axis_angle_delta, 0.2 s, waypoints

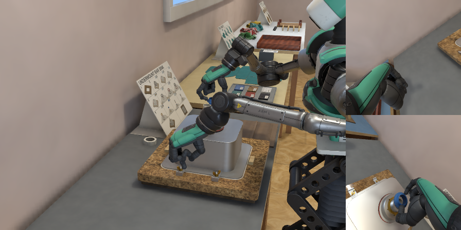R 438 -17 1045, 0 0 -100, 94 34 0, 19, tips 17 23 106, 17 70 108, 6 45 62, -10 43 56, -22 42 50. L 421 415 1003, 1 0 -100, -100 -9 -1, 0, tips 22 -44 81, 17 -48 125, 6 -43 75, -10 -40 66, -22 -38 60. Base. Camera 168 1330 1513, 28 -89 -36, -95 -30 0

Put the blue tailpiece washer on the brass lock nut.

right position: 0.9 -1.3 -1.8; rotation: 0.73 0.61 -0.32 1.6; gripper: 0.4; thumb: 0.0 0.5 -0.1; index: 0.1 -0.6 -0.2; middle: 0.0 0.0 0.0; ring: 0.0 0.0 0.0; little: 0.1 -0.1 0.1
left position: 0.0 0.0 0.0; thumb: 0.0 0.0 0.0; index: 0.0 0.0 0.0; middle: 0.0 0.0 0.0; ring: 0.0 0.0 0.0; little: -0.1 0.0 0.1
base: 0.0 0.0 0.0
